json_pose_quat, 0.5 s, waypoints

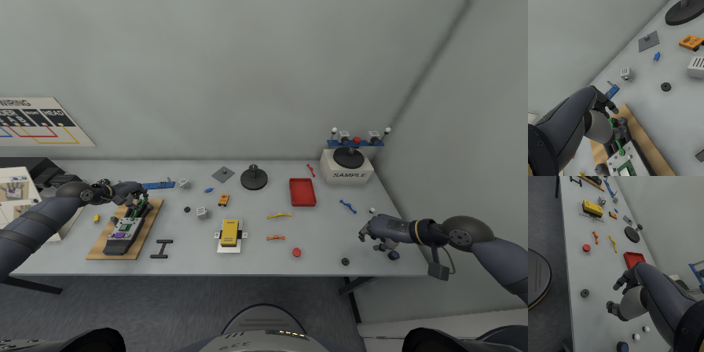R 340 -329 144, 0 -1 -100, 65 76 0, 13, tips 15 27 124, 15 67 125, 6 43 74, -10 40 66, -22 39 59. L 515 479 107, 1 0 -100, -98 18 -1, 16, tips 15 -25 124, 15 -68 126, 6 -44 74, -10 -40 66, -21 -39 59. Base. Head 0 48. Camera 129 0 690, 67 0 -74, 0 -100 0
{"right": {"position": [0.340, -0.329, 0.144], "rotation": [0.000, 0.344, 0.939, -0.003], "gripper": 0.013, "thumb": [0.015, 0.027, 0.124], "index": [0.015, 0.067, 0.125], "middle": [0.006, 0.043, 0.074], "ring": [-0.010, 0.040, 0.066], "little": [-0.022, 0.039, 0.059]}, "left": {"position": [0.515, 0.479, 0.107], "rotation": [0.006, -0.641, 0.768, -0.002], "gripper": 0.016, "thumb": [0.015, -0.025, 0.124], "index": [0.015, -0.068, 0.126], "middle": [0.006, -0.044, 0.074], "ring": [-0.010, -0.040, 0.066], "little": [-0.021, -0.039, 0.059]}, "base": [0.000, 0.000, 0.000], "head": [0.000, 0.836]}

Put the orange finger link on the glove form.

{"right": {"middle": [0.006, 0.044, 0.073]}, "left": {"position": [0.479, 0.288, 0.107], "rotation": [0.003, -0.445, 0.896, -0.003], "gripper": 0.015, "little": [-0.022, -0.039, 0.059]}}
